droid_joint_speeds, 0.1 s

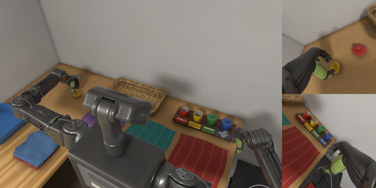R joints 60 92 -50 126 84 -63 21, 396 -339 141, 0 0 -100, 96 29 1, 43, tips 15 18 124, 24 76 126, 6 76 125, -10 40 66, -22 39 59. L joints 78 93 -86 81 80 -47 20, 427 651 55, 0 0 -100, -89 -45 0, 31, tips 15 -24 124, 24 -70 125, 7 -70 125, -10 -40 66, -21 -39 60. Torso joints 327. Base. Camera -290 -307 971, 63 41 -66, 51 -86 -5

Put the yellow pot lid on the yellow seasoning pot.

[0.00, 0.00, 0.00, 0.00, 0.00, 0.00, 0.00, 0.55, 0.000, 0.000, 0.000, 0.000, 0.000, 0.000, 0.000, 0.000, 0.000, 0.000, 0.000, 0.000, 0.000, 0.000, 0.000, -0.03, -0.04, -0.03, -0.04, 0.00, 0.06, 0.01, 0.68, 0.000, 0.000, 0.000, 0.000, 0.000, 0.000, 0.000, 0.000, 0.000, 0.000, 0.000, 0.000, 0.000, 0.000, 0.000, 0.000, 0.000, 0.000, 0.00]
